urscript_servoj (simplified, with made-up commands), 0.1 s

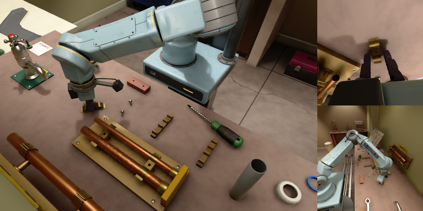R joints 136 -59 104 110 41 81 -42, 539 -20 23, 0 0 -100, -62 -79 0, 29. Torso joints 449. Camera 783 394 530, -55 -37 -75, -59 81 3
servoj([2.3784, -1.0342, 1.8215, 1.9113, 0.7124, 1.4080, -0.7282])
rq_move(153)
set_torso([0.449])

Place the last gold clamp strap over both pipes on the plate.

servoj([2.3871, -1.0508, 1.8351, 1.9231, 0.7431, 1.3909, -0.7415])
rq_move(170)
